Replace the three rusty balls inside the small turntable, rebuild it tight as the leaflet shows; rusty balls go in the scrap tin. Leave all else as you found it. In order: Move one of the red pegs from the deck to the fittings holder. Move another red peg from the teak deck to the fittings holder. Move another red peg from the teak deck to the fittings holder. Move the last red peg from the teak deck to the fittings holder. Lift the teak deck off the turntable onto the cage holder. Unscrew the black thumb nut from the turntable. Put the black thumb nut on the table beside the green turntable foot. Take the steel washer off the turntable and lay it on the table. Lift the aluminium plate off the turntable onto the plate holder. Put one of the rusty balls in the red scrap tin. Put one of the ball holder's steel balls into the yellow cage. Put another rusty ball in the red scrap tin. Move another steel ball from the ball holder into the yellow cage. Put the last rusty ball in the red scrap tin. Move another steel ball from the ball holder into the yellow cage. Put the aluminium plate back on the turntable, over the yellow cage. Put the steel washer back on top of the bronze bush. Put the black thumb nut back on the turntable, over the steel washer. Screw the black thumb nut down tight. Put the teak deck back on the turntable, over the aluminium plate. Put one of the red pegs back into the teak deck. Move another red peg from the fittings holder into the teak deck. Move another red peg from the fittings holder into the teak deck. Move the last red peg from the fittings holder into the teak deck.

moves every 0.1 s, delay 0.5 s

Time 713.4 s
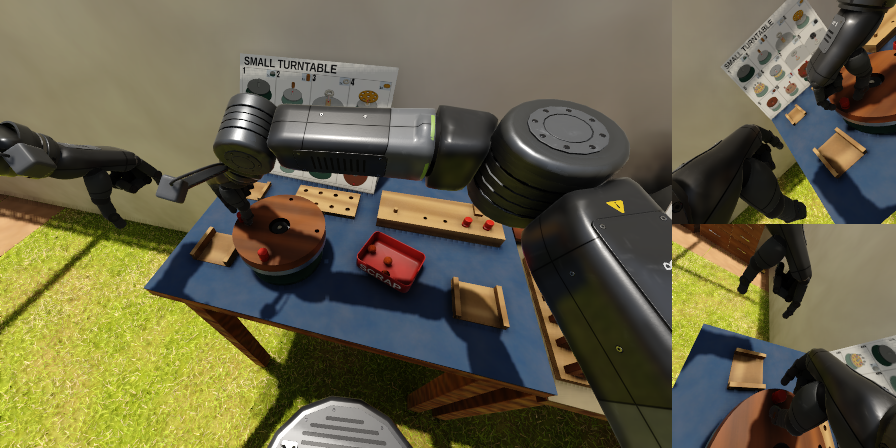C549 R451585328500600500424500564019t515523624i515571625m506543570r490540564l478539557e548535297 L410576326500600500462500407056t515502624i515405625m506456574r490460566l479461560e364548238 E506540

R562504505e555503498
R570506505e563504493
R574508505e564508489
R574507505e563509484
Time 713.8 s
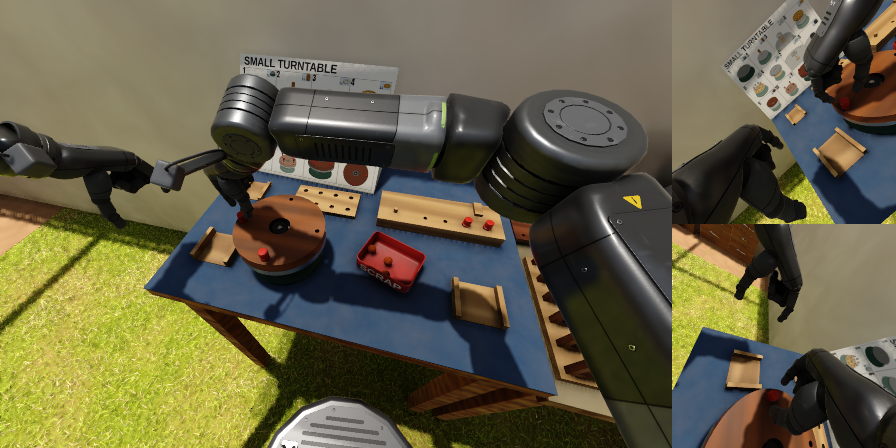C549 R452580328500600500423500564018t515523624i515571625m507543572r490540566l478539559e549533297 L410576326500600500462500407056t515502624i515405625m506456574r490460566l479461560e364548238 E506540

R574507505e562512479
R575507505e558511475
R575507505e555512471
R575508504e551512468
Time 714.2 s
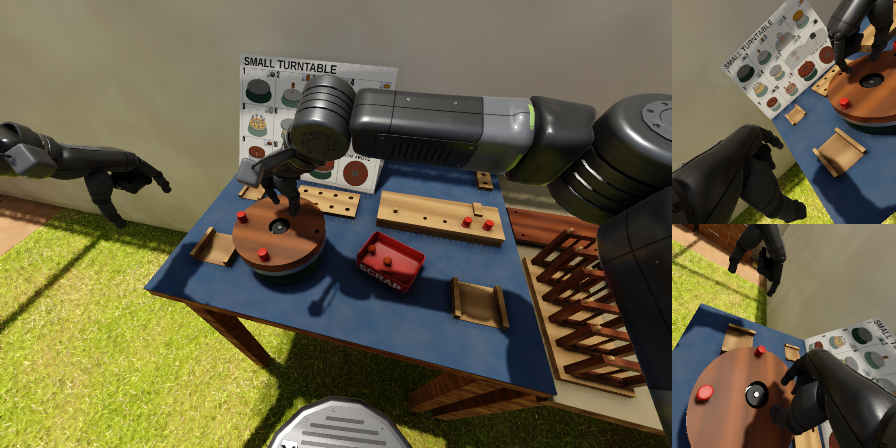C549 R476581331499600501424499565018t515524624i515571625m507543574r490540566l478539559e569534296 L410576326500600500462500407056t515502624i515405625m506456574r490460566l479461560e364548238 E506540

R575507505e548513465
R575506505e542512464
R574507505e537512464
R575508505e532511465
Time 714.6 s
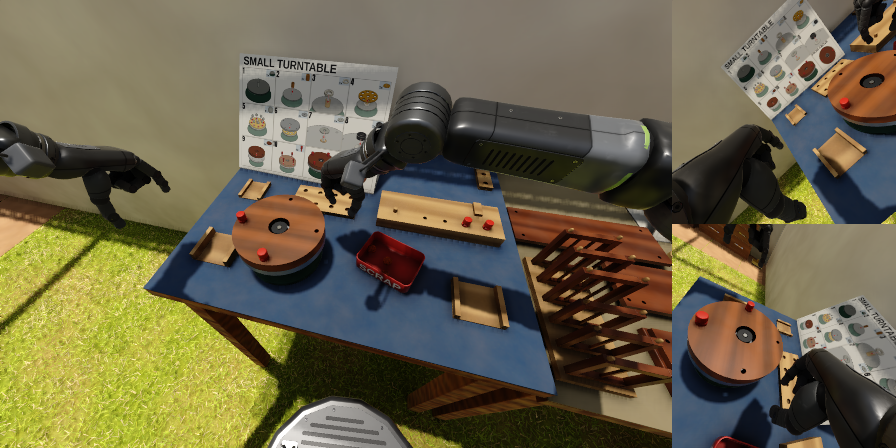C549 R504584333499600501424499564018t515524624i515571625m507543574r490540566l478539559e593538289 L409576326500600500462500407056t515502624i515405625m506456574r490460566l479461560e364548238 E506540

R574508505e528510465
R570506505
R564505504
R549508503
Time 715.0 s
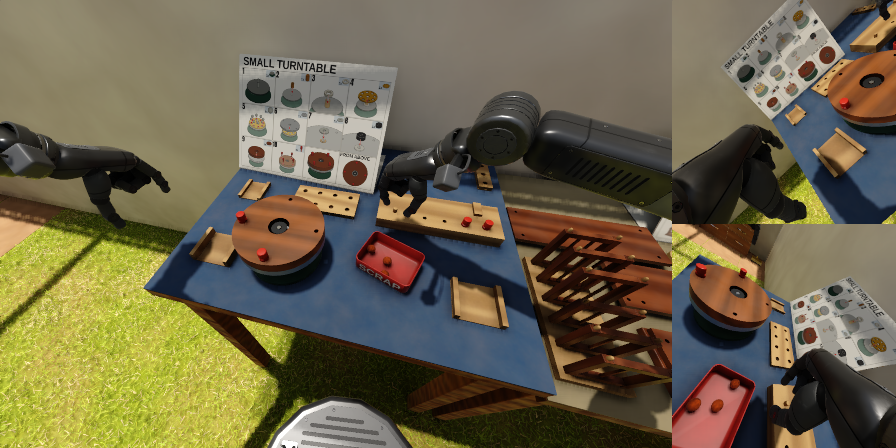C549 R532587336499600501423499564018t515524624i515571625m507543574r490540566l478539559e612543276 L409576326500600500462500407056t515502624i515405625m506456574r490460566l479461560e363548238 E506540

R533512502
R517512501
R508507500
hold
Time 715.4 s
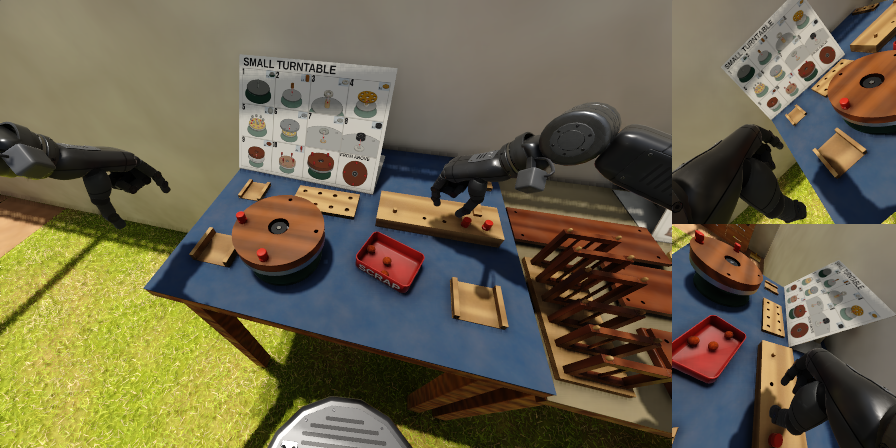C549 R559590338499600501424499564018t515524624i515571625m507543574r490540566l478539559e624547263 L409576326500600500462500407056t515502624i515405625m506456574r490460566l479461560e363548238 E506540

hold
hold
hold
hold
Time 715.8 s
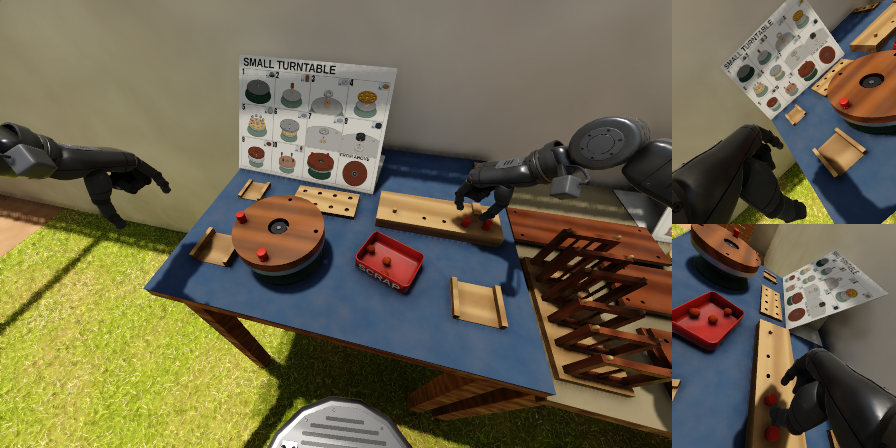C549 R571595339499600500423499564018t515524624i515571625m507543574r490540566l478539559e627550257 L409576326500600500462500407056t515502624i515405625m506456574r490460566l479461560e363548238 E506540

hold
R499499499
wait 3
R500506499
R499514499
R499518498
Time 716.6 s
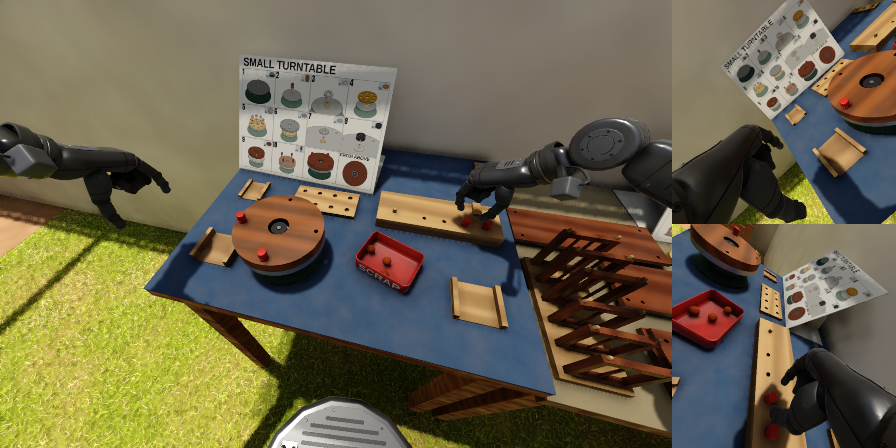C549 R571595340500600500424500564018t515524624i515571625m507543574r490540566l478539559e627550257 L409576327500600500462500407056t515502624i515405625m506456574r490460566l479461560e363548238 E506540

R500516498
R500509498500500500500
hold
hold
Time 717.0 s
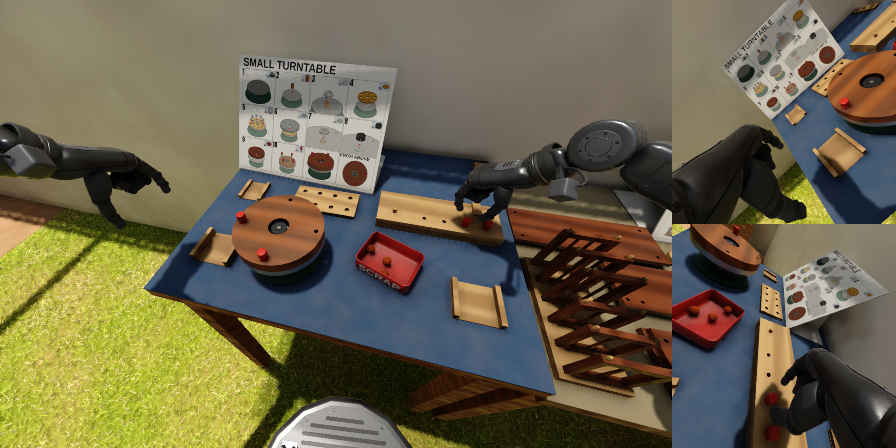C549 R570596340500600500423500564018t515524624i515571625m507543574r490540566l478539559e627550257 L409576327500600500462500407056t515502624i515405625m506456574r490460566l479461560e363548238 E506540

hold
R501499500t500503500i500497500
Rt500505500i500495500
hold
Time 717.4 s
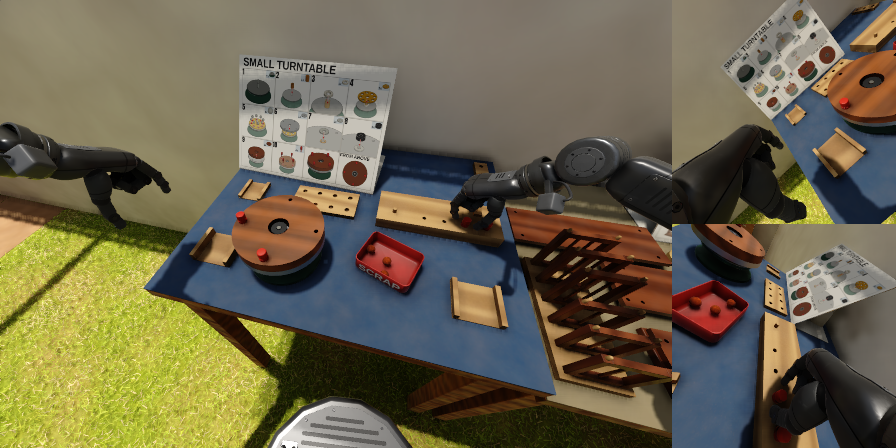C549 R570602339500600500423500564018t515524624i515571625m507543574r490540566l478539559e627553257 L409576326500600500462500407056t515502624i515405625m506456574r490460566l479461560e363548238 E506540

Rt500504500i500495500
Rt500504500i500495500
Rt500504500i501495500
Rt500504500i501495500
Rt500504500i501495500
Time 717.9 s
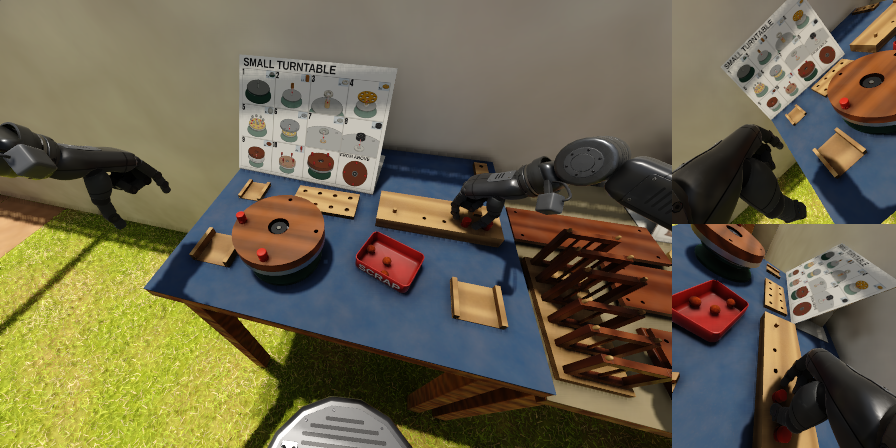C549 R570602339500600500423500564013t515527624i515568625m507543574r490540566l478539559e627553257 L409576326500600500462500407056t515502624i515405625m506456574r490460566l479461560e363548238 E506540

Rt500499500i500495500
Rt501507498i501493498
Rt502521492i503481492m500500498r500501498l501500498
Rt504533485i506472485m500500497r500500497
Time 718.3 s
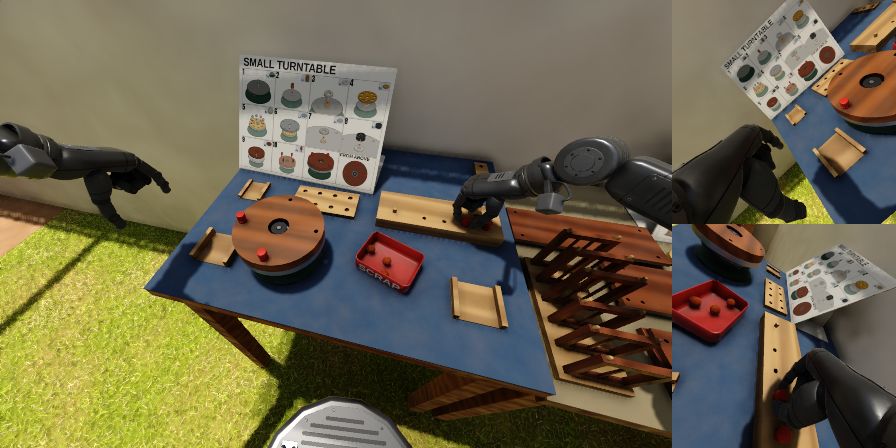C549 R570602339500600500423500564006t515531624i515562625m507543574r490540566l478539559e627553257 L409576327500600500462500407056t515502624i515405625m506456574r490460566l479461560e363548238 E506540

Rt504535484i506470484m500500497r500500497l501500497
R500496499i506469483m500500497r500500497
R500492499m500500497r500500497l500500498
R500485499m500500497r500500497l500500498e500492501
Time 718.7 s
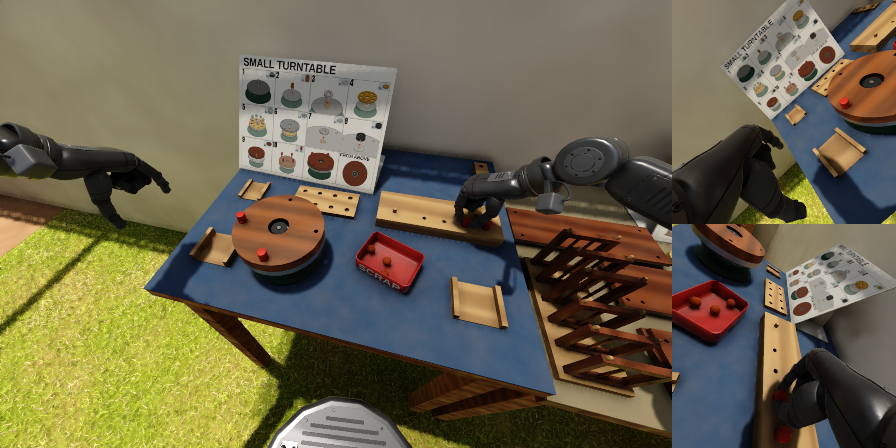C549 R570602339500600500423500564004t515532625i516559626m507543574r490540566l478539559e627553257 L409576327500600500462500407056t515502624i515405625m506456574r490460566l479461560e363548238 E506540

R500480499m500500497r500500497l500501498
R500474499
R496470499m500500497r500501497l500501498
R478472500
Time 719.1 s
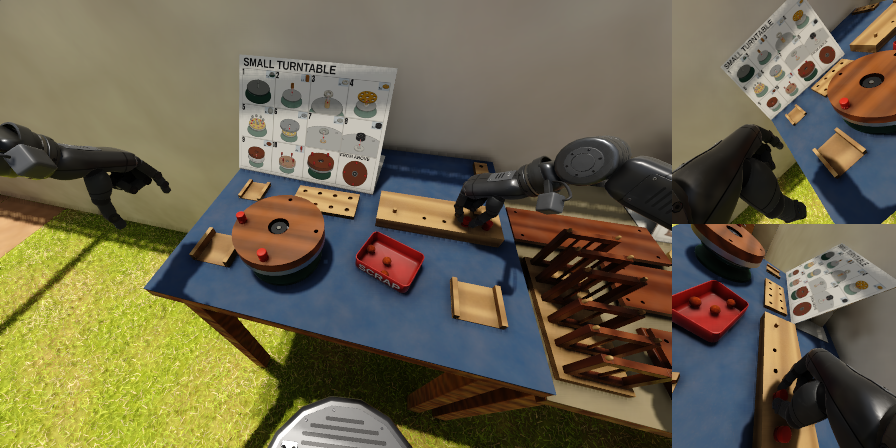C549 R570601339500600500423500564002t515534624i516558625m507543570r490540562l479539556e627553257 L409576326500600500462500407056t515502624i515405625m506456574r490460566l479461560e363548238 E506540

R456479501
R438485503t506533484m500501498r500501499l500501499e479488531
R429487503e473486536
R425488503e467485539
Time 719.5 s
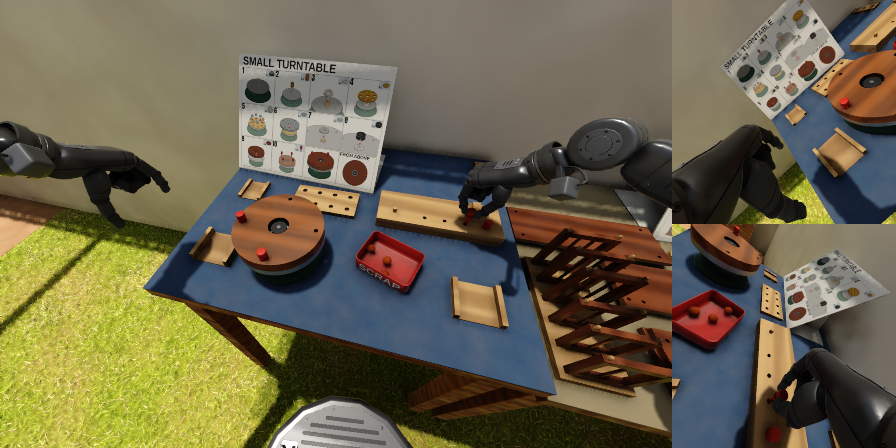C549 R570593339500600500423500564002t514534624i517558625m507543566r490540559l479540553e627549257 L409576326500600500462500407056t515502624i515405625m506456574r490460566l479461560e363548238 E506540

R424488503m500501499r499501499l500500499e462487540
R425488503e457485539
R426488503
R427488503
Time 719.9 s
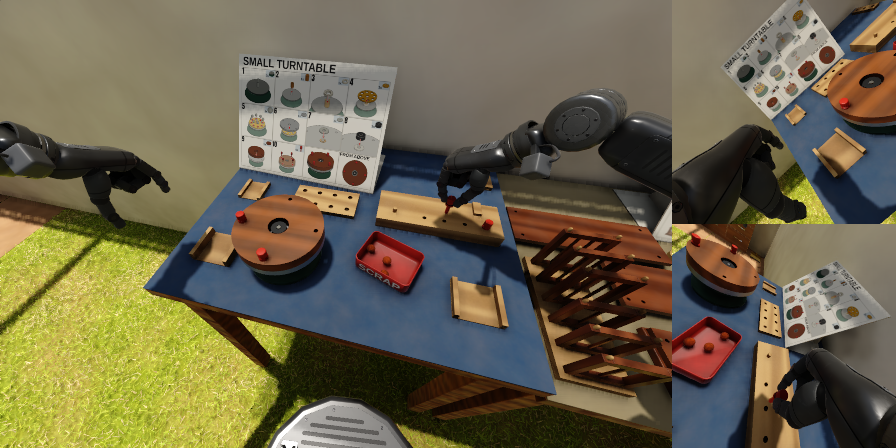C549 R553586340500600500423500564002t515534624i517558625m507544564r490541557l478541552e622546264 L409576326500600500462500407056t515502624i515405625m506456574r490460566l479461560e363548238 E506540

R427488503e445487532
R425487503e439485529
R427488503e438487524
R432488503e440490518
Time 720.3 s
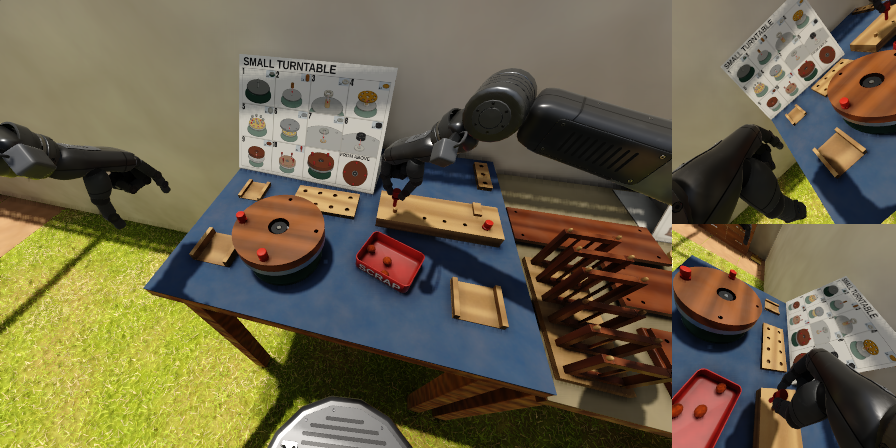C549 R525582341500600500423500564002t515534624i517558625m507545563r490542556l478542551e609540279 L409576326500600500462500407056t515502624i515405625m506456574r490460566l479461560e363548238 E506540

R439491502
R454495501
R469501500
R486503500
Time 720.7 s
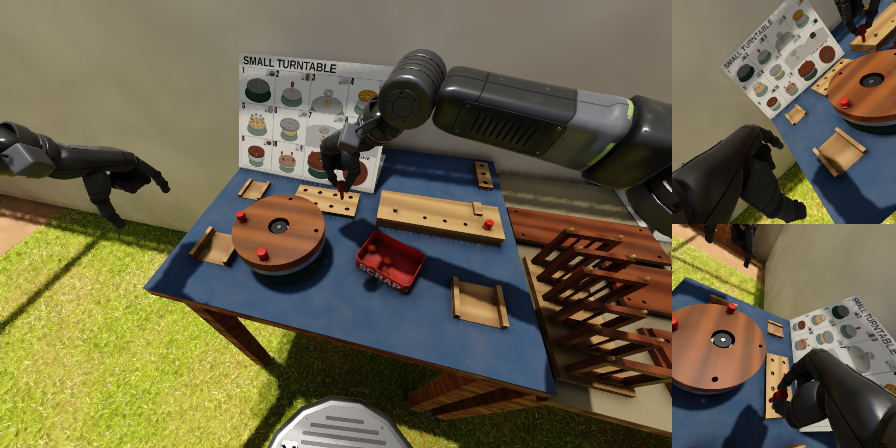C549 R496578342500600500423501564002t515534624i517558625m507545562r490542556l478542551e588535291 L409576326500600500462500407056t515502624i515405625m506456574r490460566l479461560e364548238 E506540

R495501500
hold
hold
hold
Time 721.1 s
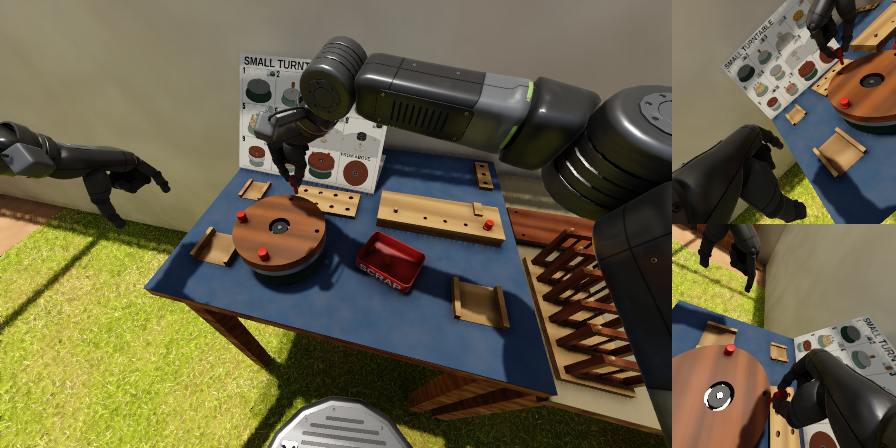C549 R476575343500600500423501564002t515534624i517558625m507545562r490542556l478542551e567532296 L410576326500600500462500407056t515502624i515405625m506456574r490460566l479461560e364548238 E506540

R501502498
R502505498
R502506498
R501504499t507533484r500501500
R501503499
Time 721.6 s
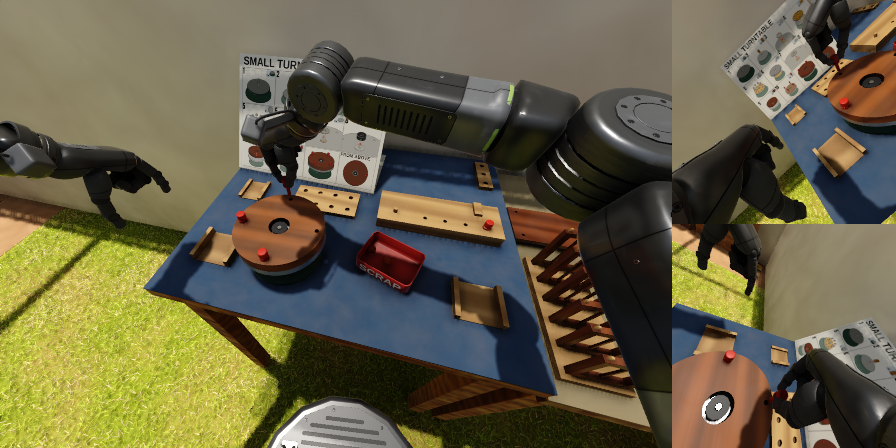C549 R472576343500600500423500564002t515534624i517558625m507545562r490542556l478542551e563533297 L410576326500600500462500407056t515502624i515405625m506456574r490460566l479461560e364548238 E506540

R501504499
R501504499
R501504499
hold
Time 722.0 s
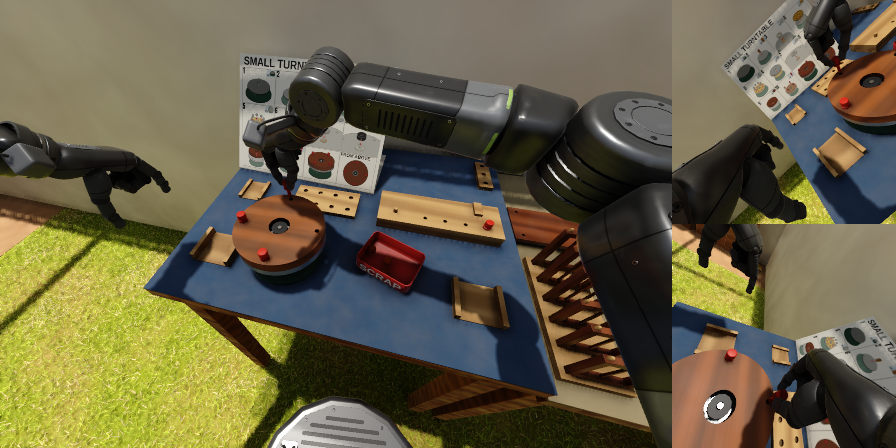C549 R472578343500600500423500564002t515534624i517558625m507545562r490542556l478542551e564534297 L410576326500600500462500407056t515502624i515405625m506456574r490460566l479461560e364548238 E506540

hold
hold
hold
hold
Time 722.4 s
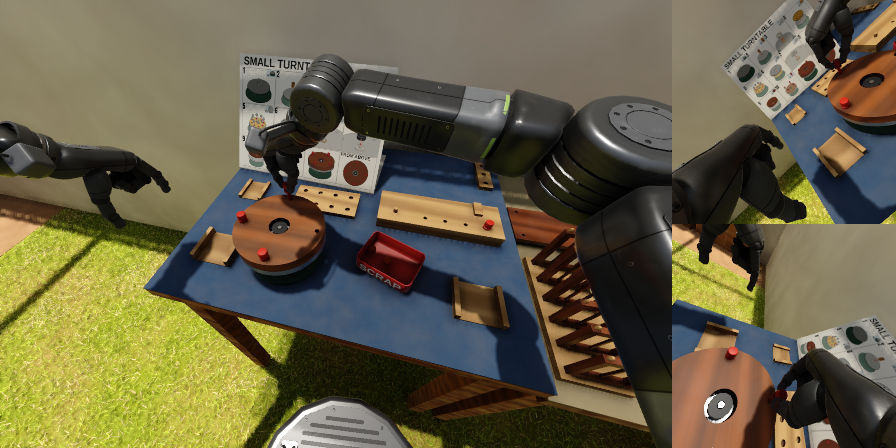C549 R472580343500600500423500564003t517534624i517558625m507545562r490543556l478542551e564535297 L410576326500600500462500407056t515502624i515405625m506456574r490460566l479461560e364548238 E506540

hold
R502498499
hold
hold
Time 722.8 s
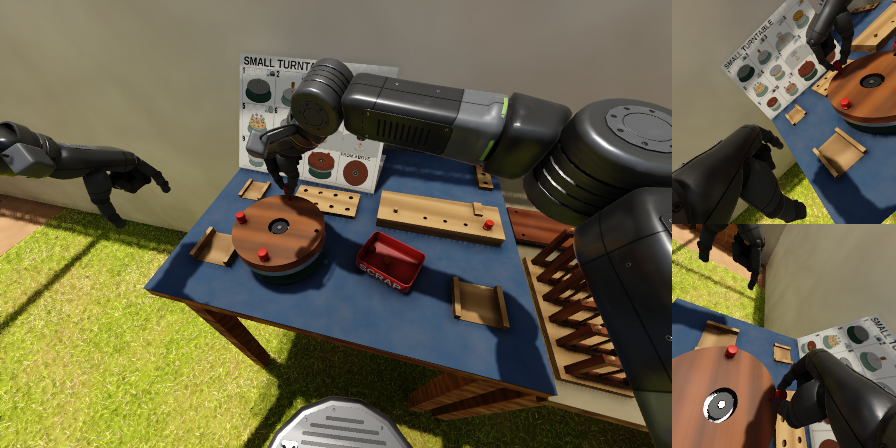C549 R472580343500600500423500564003t517534624i517558625m507545562r490543556l478542551e564535297 L410576326500600500462500407056t515502624i515405625m506456574r490460566l479461560e364548238 E506540

R501499498
Rt503533484
R501500499
R501503499
R501507499
R501509499
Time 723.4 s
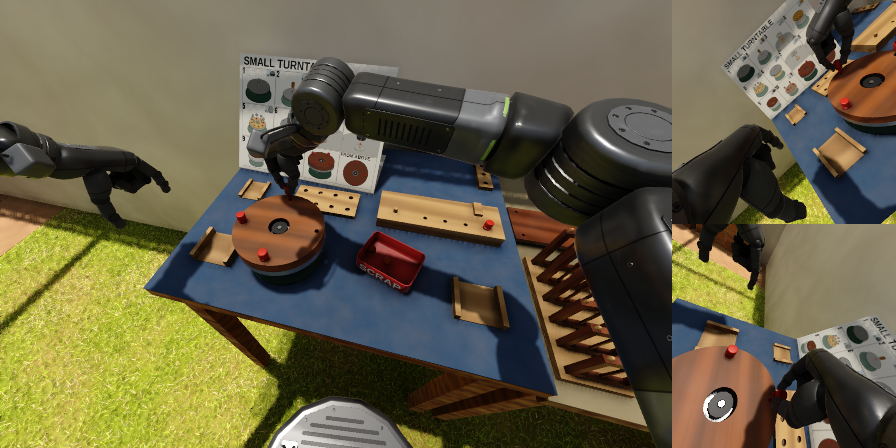C549 R472580343500600500423500564003t517534624i517558625m507545562r490543556l478542551e564535297 L410576326500600500462500407056t515502624i515405625m506456574r490460566l479461560e364548238 E506540

R502510499
R502512499e498503501
R501511499
R501511499
